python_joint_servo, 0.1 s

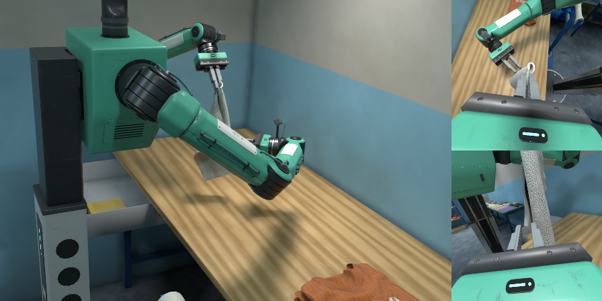R joints 52 16 -68 68 142 -96 -95, 487 42 1055, -79 61 -1, 61 79 0, 20. L joints 63 54 -48 127 105 -76 -22, 451 124 1238, -1 -67 -74, -100 1 0, 6. Torso joints 780. Base. Camera -349 -1418 1696, 45 81 -37, 89 -46 6
right.servo_j([0.907, 0.277, -1.182, 1.183, 2.475, -1.670, -1.663])
right.gripper.move(0.020)
left.servo_j([1.105, 0.939, -0.841, 2.216, 1.826, -1.322, -0.383])
left.gripper.move(0.006)
torso.move(0.780)
base.move(0.000, 0.000, 0.000)

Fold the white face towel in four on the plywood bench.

left.servo_j([1.105, 0.939, -0.841, 2.216, 1.826, -1.322, -0.384])
left.gripper.move(0.007)
